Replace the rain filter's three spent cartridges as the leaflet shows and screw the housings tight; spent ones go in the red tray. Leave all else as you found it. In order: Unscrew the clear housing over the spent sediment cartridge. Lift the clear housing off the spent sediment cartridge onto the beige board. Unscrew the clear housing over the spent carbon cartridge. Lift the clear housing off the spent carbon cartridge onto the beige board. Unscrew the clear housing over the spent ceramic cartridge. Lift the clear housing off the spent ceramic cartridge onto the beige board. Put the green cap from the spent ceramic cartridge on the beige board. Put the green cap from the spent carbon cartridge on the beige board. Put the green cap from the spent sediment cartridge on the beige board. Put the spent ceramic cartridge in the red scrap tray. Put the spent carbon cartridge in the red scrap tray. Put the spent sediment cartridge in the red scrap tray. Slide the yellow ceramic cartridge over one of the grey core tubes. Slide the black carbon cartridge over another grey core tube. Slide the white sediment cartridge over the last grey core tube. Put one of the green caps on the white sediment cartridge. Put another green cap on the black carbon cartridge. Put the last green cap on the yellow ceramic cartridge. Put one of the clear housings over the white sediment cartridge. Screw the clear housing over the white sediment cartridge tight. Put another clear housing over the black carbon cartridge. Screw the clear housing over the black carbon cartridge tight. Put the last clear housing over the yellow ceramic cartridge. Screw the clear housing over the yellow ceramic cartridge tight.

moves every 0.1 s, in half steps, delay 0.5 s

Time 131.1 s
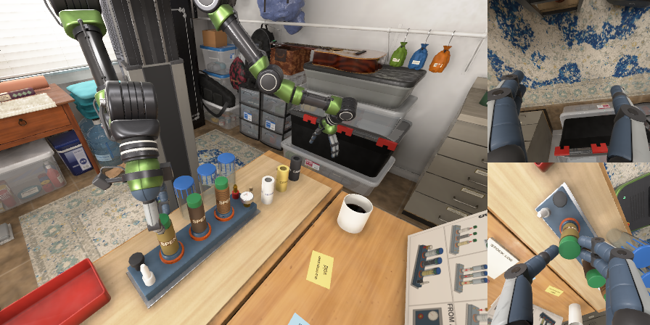C536 R456590328500600499472500596028t500477646i512521647m488522647e406574409 L596647488500600500444500583126t500575645i512426647m488426647e526567496

R454472500500506500500t500508498
R423498498500508500500
R401526499500510500500
R391548498500510500500
R391560498500510500500
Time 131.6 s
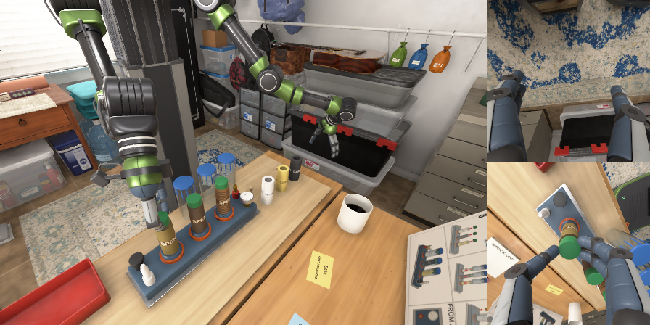C536 R456586328500600499472500596026t500478645i512521646m488522647e406573407 L596647488500600500444500583126t500575645i512426647m488426647e526567496

R401574499500510500500
R413588499500510500500
R433602498500510500500
R454610500500510500500
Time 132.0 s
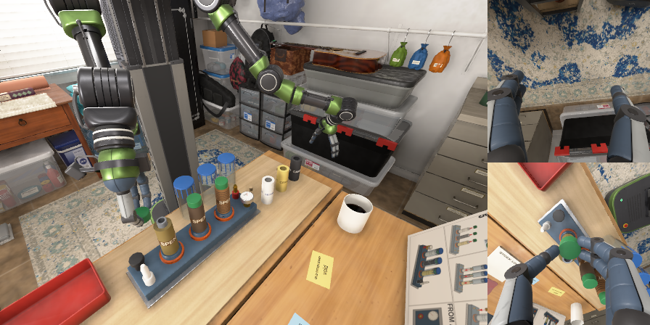C536 R445586328500600499476501597026t500478645i512521646m488522647e401576409 L596647488500600500444500583126t500575645i512426647m488426647e526567496

R474602499500510500500
R488586502500508500500
R496564501
R498546502500504500500
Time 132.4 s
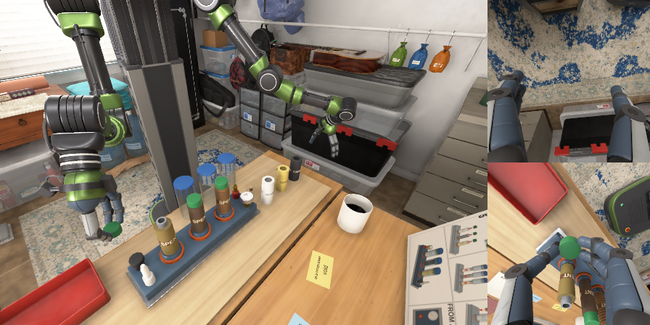C536 R425601327500600500483500599026t500478645i512521646m488522647e390582418 L596647488500600500444500583126t500575645i512426647m488426647e526567496

R498528500
R498514500
R498508500
R498504500498500500500
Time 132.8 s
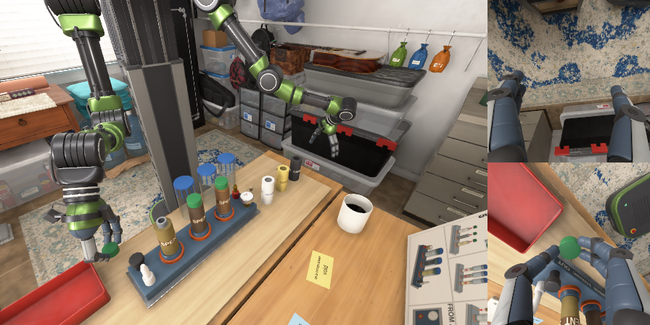C536 R420618327500600500489500599026t500478645i512521646m488522647e387584423 L596647488500600500444500583126t500575645i512426647m488426647e526567496

hold
hold
R496508501
R496516502
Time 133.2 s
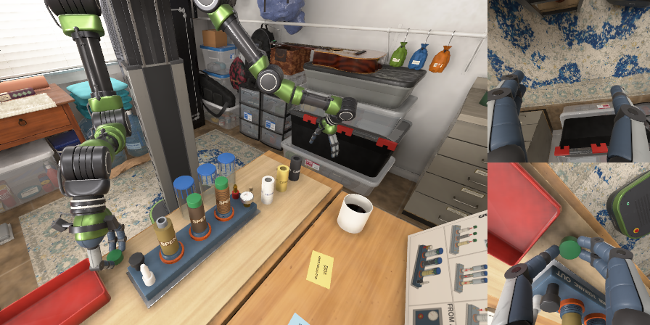C536 R420623327500600500490500600026t500478645i512521646m488522647e387584424 L596647488500600500444500583126t500575645i512426647m488426647e526567496

R496520502
R498518500t500506499i500495499m500494499
R498512500t500502500i500498500m500498500
Rt500499500i500501500m500501500
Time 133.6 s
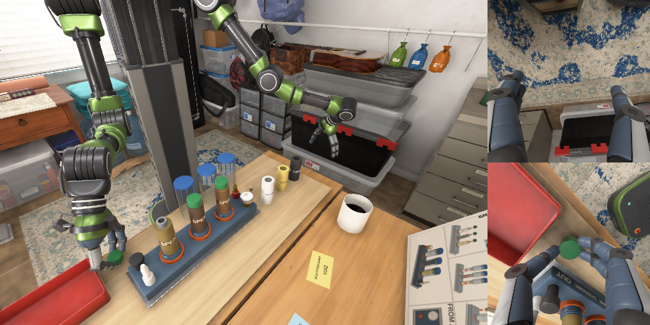C536 R420623327500600500490500600026t500478645i512521646m488522647e387585424 L596647488500600500444500583126t500575645i512426647m488426647e526567496

Rt500498500i500502500m500502500
Rt500497500i500504500m500504500
Rt500496500i500504500m500505500
Rt500494500i500506500m500506500
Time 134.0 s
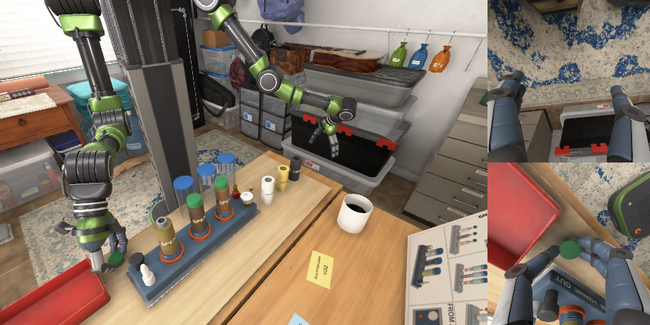C536 R420626327500600500490500600026t500478645i512521646m488522647e387585425 L596647488500600500444500583126t500575645i512426647m488426647e526567496

Ri500505500
hold
Rt500498500
hold
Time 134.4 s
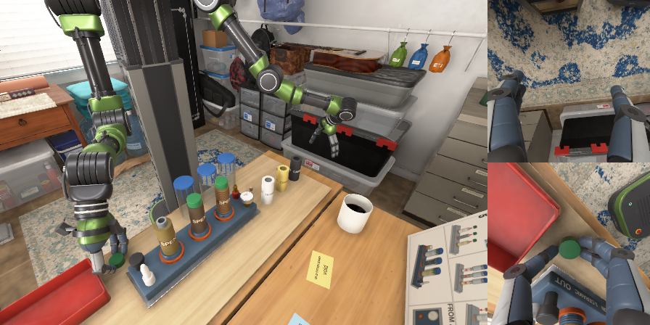C536 R420626327500600499490500600034t500474646i512525647m488526647e387585425 L596647488500600500444500583126t500575645i512426647m488426647e526567496

hold
R498480500
R498456500
R498422500
R500400502
R504384501
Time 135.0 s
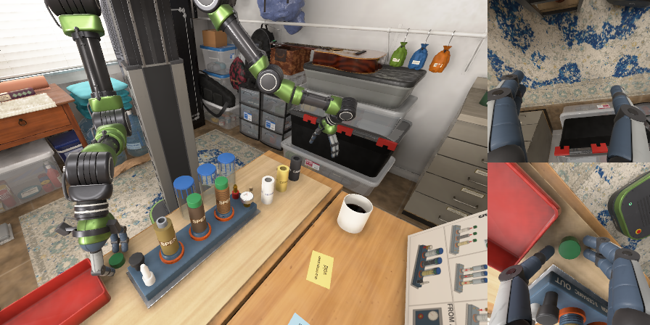C536 R420626327500600499490500600043t500469646i512530647m488530647e387585425 L596647488500600500444500583126t500575645i512426647m488426647e526567496

R513380506
R536390514
R559404521
R584428529
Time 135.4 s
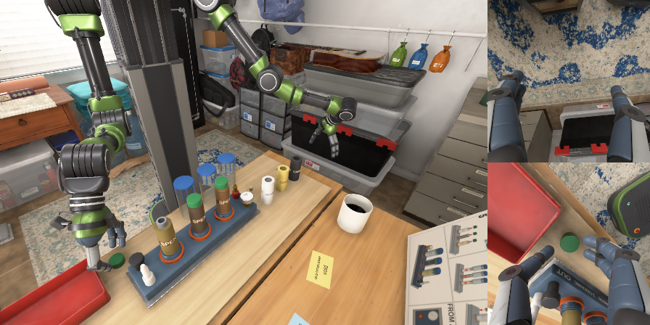C536 R420619327500600499490501600044t500469646i512530647m488530647e387584424 L596647488500600500444500583126t500575645i512426647m488426647e526567496

R601450535
R610466538
R612476540
R614480540
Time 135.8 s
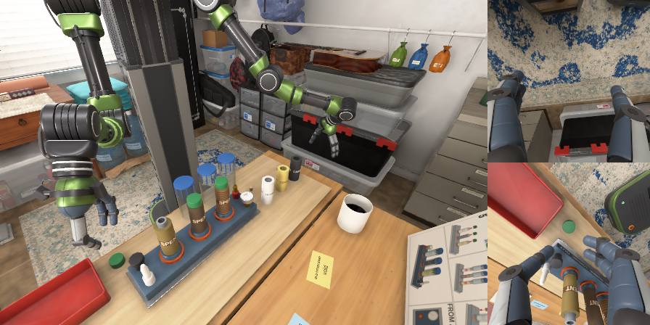C536 R423598328500600499490501600044t500469646i512530647m488530647e391582418 L596647488500600500444500583126t500575645i512426647m488426647e526567496

R612484538
R597486534
R580492528
R555500521
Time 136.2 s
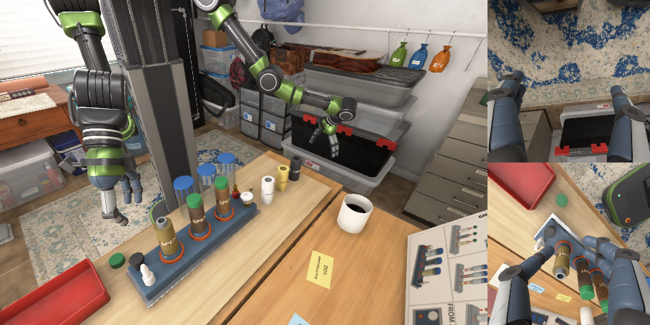C536 R443586335499600499490501600044t500469646i512530647m488530647e402578413 L596647488500600500444500583126t500575645i512426647m488426647e526567496

R536504514
R519506508
R509506505
hold
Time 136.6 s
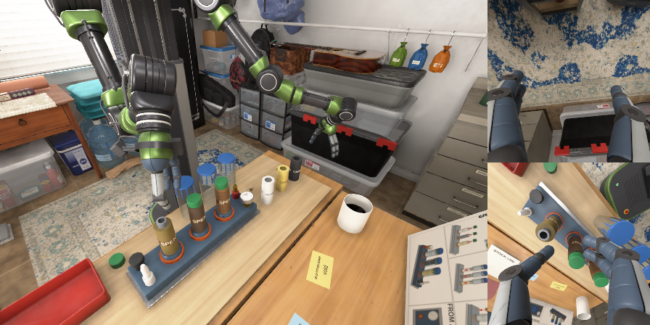C536 R461583341499600499490501600044t500469646i512530647m488530647e410575413 L596647488500600500444500583126t500575645i512426647m488426647e526567496

R500502502
hold
hold
hold
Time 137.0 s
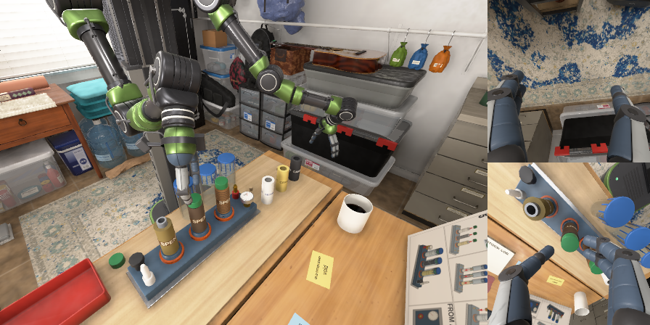C536 R470583344499600499490500600044t500469646i512530647m488530647e414573413 L596647488500600500444500583126t500575645i512426647m488426647e526567496

R496514499
R498524498
R498532500
R498532502t500504500i500495500m500495500
R496526502t500505500m500494500
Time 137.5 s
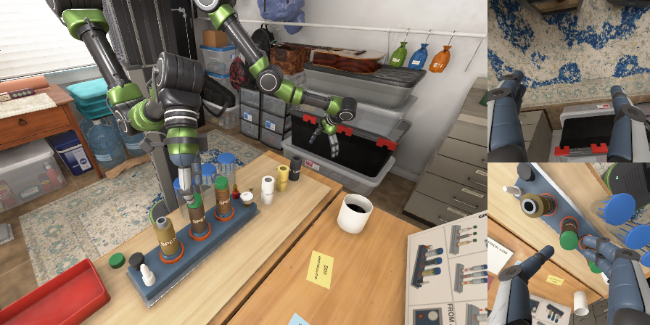C536 R471584344500600499490500600044t500469646i512530647m488530647e415573414 L596647488500600500444500583126t500575645i512426647m488426647e526567496

R496518501t500505500i500495500
Rt500505500i500495500m500494500
Rt500505500i500495500m500494500
R498502500t500505500i500495500m500494500
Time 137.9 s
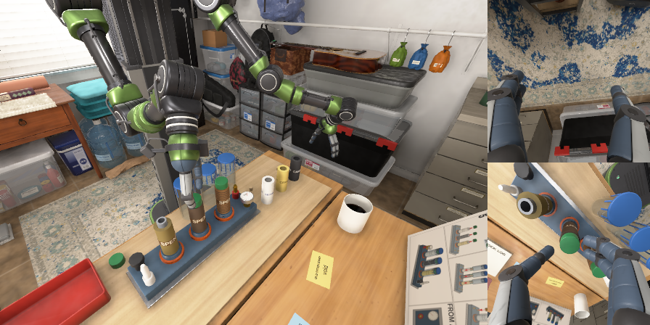C536 R471588344500600500490500600043t500470646i512529647m488529647e413574415 L596647488500600500444500583126t500575645i512426647m488426647e526567496

Rt500501500i500495500m500499500
Rt500502499i500498499m500497499
R498498500t500506498i500497499m500495498
R496480501t500510497i500495498m500493497
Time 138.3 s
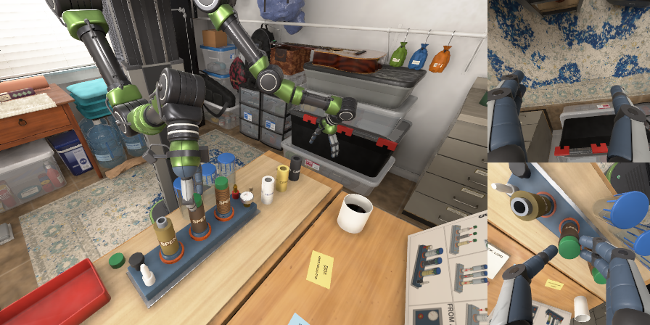C536 R471590344500600500490500600030t500476646i512523647m488522647e413575415 L596647488500600500444500583126t500575645i512426647m488426647e526567496

R492462499t500510497i500494498m500492498
R467458496m500492498
R440472492502500500500
R407498486i500494498
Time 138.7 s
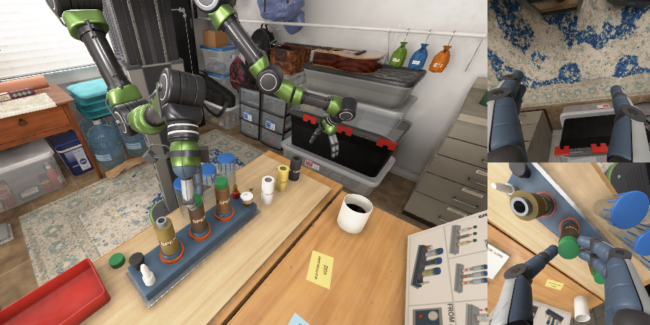C536 R471590344500600499490500600028t500476646i512521647m488521647e413575415 L596647488500600500444500583126t500575645i512426647m488426647e526567496

R387522480
R376540478
R376550480
R387566480
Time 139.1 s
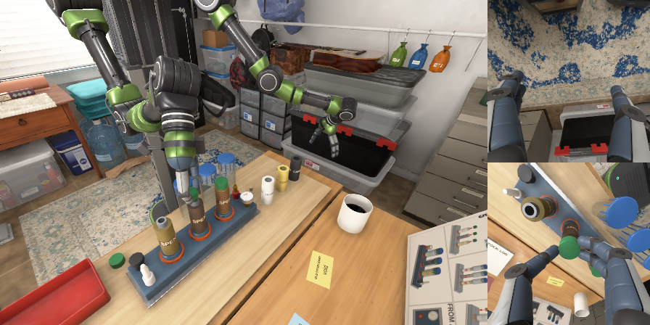C536 R466584343500600500490500600026t500478645i512521647m488521647e412574414 L596647488500600500444500583126t500575645i512426647m488426647e526567496

R399582483
R424602488
R447614493
R469612498
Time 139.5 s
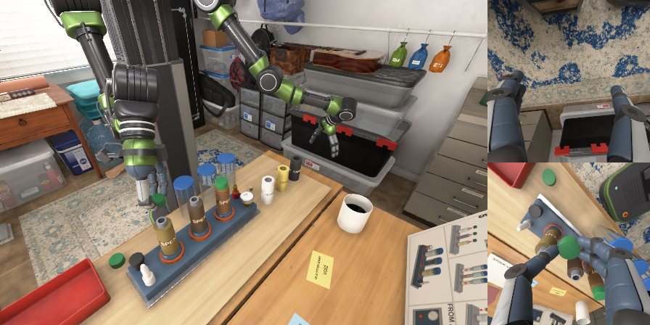C536 R448588340500600500490500600026t500478645i512521646m488521647e403578416 L596647488500600500444500583126t500575645i512426647m488426647e526567496

R486598500
R496574501
R498552500
R498532500
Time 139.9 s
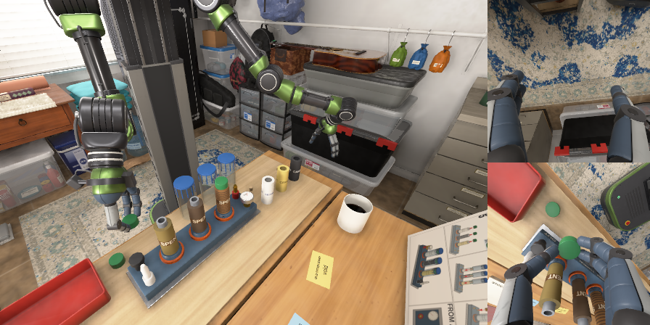C536 R432604337500600501490499600026t500478645i512521646m488521647e392583422 L596647488500600500444500583126t500575645i512426647m488426647e526567496

R498518500
hold
hold
hold
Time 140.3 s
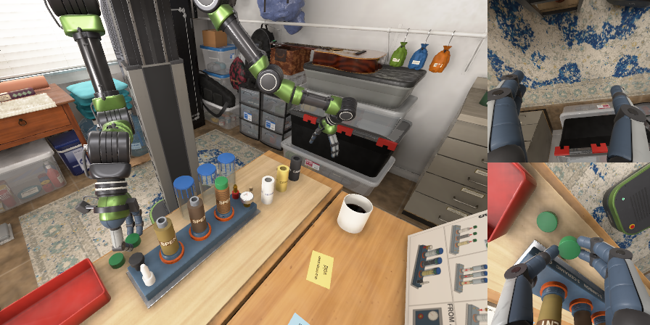C536 R429621336500600501490499600026t500478645i512521646m488521647e388586428 L596647488500600500444500583126t500575645i512426647m488426647e526567496

R498510502
R498518502
R498522502
R498518500t500506498i500495498m500494498
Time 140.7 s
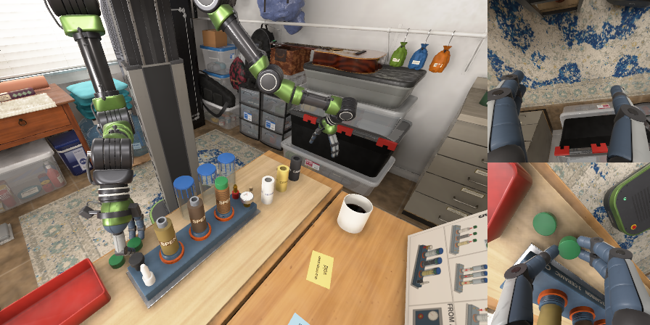C536 R429623336500600500490500600026t500478645i512521646m488521647e388586429 L596647488500600500444500583126t500575645i512426647m488426647e526567496

Rt500502500i500498500m500498500
Rt500499500i500501500m500501500
R498502500t500498500i500502500m500502500
Rt500497500i500503500m500503500
Rt500496500i500504500m500504500
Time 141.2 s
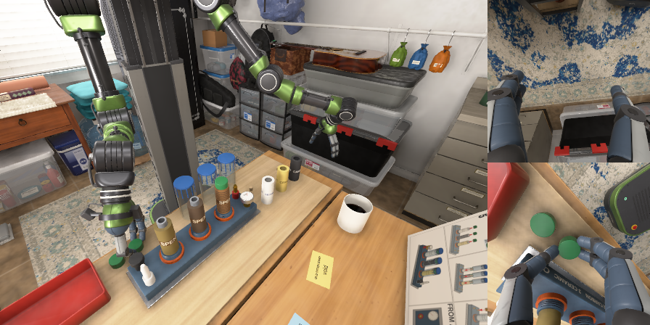C536 R429626337500600500490500600026t500478645i512521646m488521647e387586430 L596647488500600500444500583126t500575645i512426647m488426647e526567496

Rt500494500i500507500m500508500
hold
Rm500504499
hold
hold
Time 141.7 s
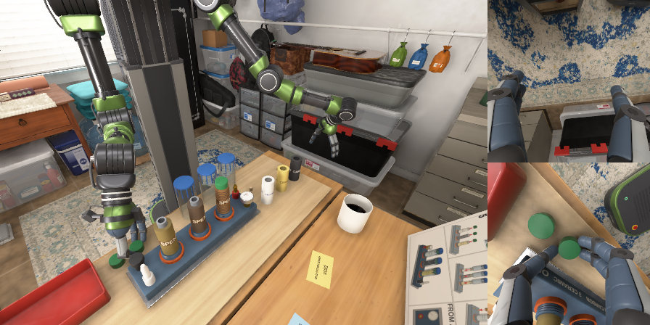C536 R429627337500600500490500600032t500475645i512523647m488523647e387586430 L596647488500600500444500583126t500575645i512426647m488426647e526567496

hold
R498478500
R498452500
R498416502
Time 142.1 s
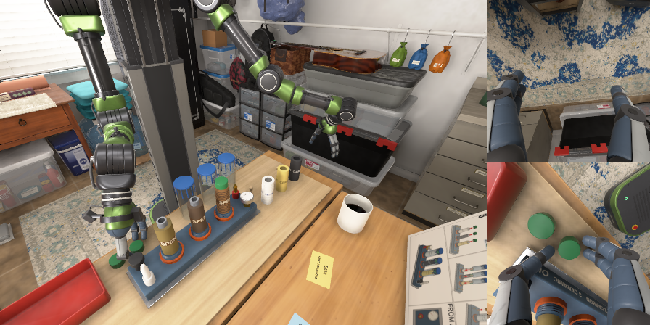C536 R429627337500600500490500600044t500469645i512530647m488530646e387586430 L596647488500600500444500583126t500575645i512426647m488426647e526567496

R502392504500498498500
R515380508
R534382516
R560400527
R583418536
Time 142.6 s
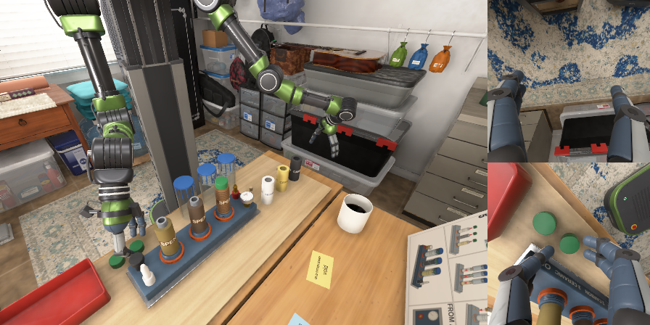C536 R429621337500600500490500600044t500469645i512530647m488530646e388586429 L596647488500600500444500583126t500575645i512426647m488426647e526567496

R600440544
R611454546
R613464550
R615466550500500500500
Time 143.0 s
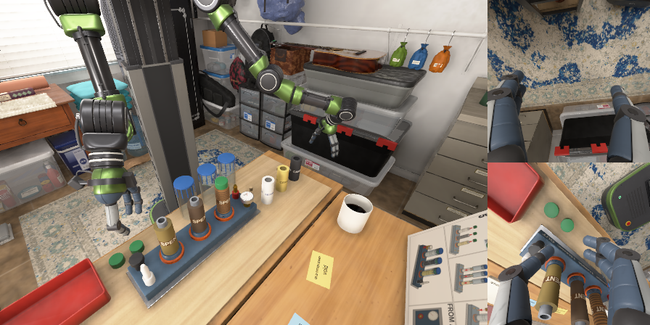C536 R435598339501600500489500599044t500469645i512530647m488530646e393583423 L596647488500600500444500583126t500575645i512426647m488426647e526567496

R615468550
R613470548
R600478542
R583488536
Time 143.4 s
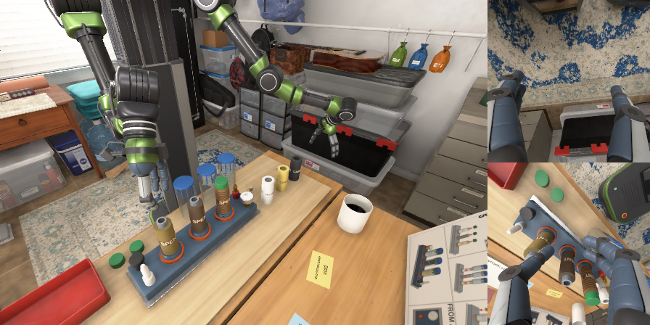C536 R452588346500600500489500599044t500469645i512530647m488530646e401581420 L596647488500600500444500583126t500575645i512426647m488426647e526567496

R558502525
R535512518
R515514508
R506510503
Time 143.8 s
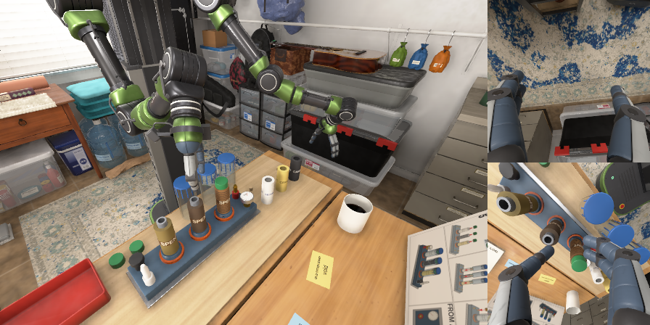C536 R474583355500600500489500599044t500469645i512530647m488530646e413576419 L596647488500600500444500583126t500575645i512426647m488426647e526567496

R502506502
hold
hold
R496502501
